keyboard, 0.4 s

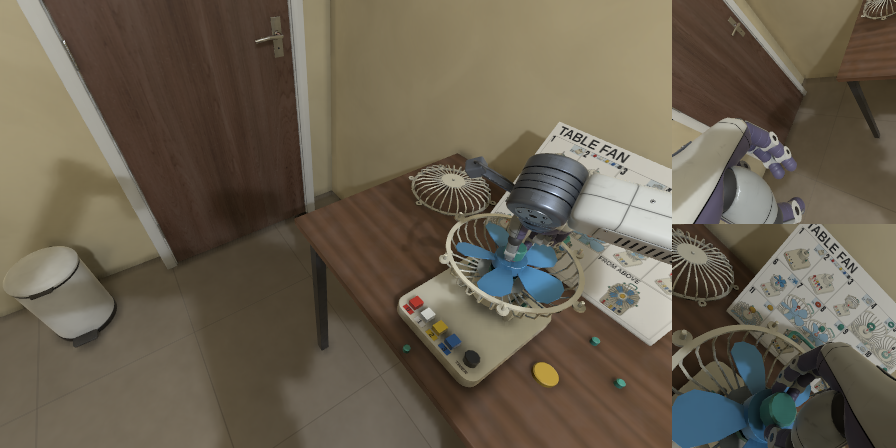R 328 447 403, 0 100 1, 76 0 65, 27, tips 13 24 124, 24 66 125, 5 67 125, -11 43 56, -22 42 51. L -403 213 222, 1 100 0, -18 0 -98, 26, tips 15 -26 124, 24 -67 126, 6 -67 125, -10 -40 66, -22 -39 59. Base. Head 10 44. Camera 638, 0 69 72, 100 0 0

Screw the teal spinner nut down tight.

R> z15 thumb 0 -9 0 index 0 8 0 middle 0 9 1 ring 0 -1 4 little 0 -2 3
